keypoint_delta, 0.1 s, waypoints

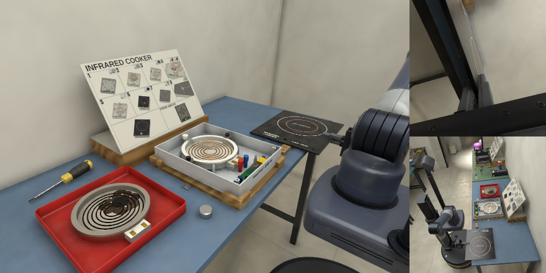R 490 468 928, -76 0 64, 0 -100 0, 6. Base. Camera 466, 0 45 89, 100 0 0

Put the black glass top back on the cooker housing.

R501501500500494501500506501 B500500500
